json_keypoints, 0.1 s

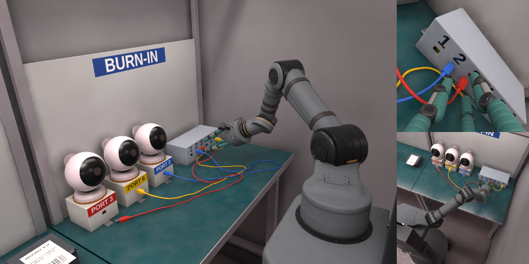R 638 -410 67, 87 -2 -50, 50 3 87, 35. Base. Camera -14 594 593, 54 -76 -36, -83 -56 -5
{"arm": {"points": [534.0, -407.6, 126.5, 624.5, -411.0, 43.1, 651.7, -409.3, 90.5]}, "base": [0.0, 0.0, 0.000]}

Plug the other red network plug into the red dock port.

{"arm": {"points": [521.4, -385.5, 136.1, 609.5, -384.0, 48.8, 640.9, -380.5, 103.2]}}
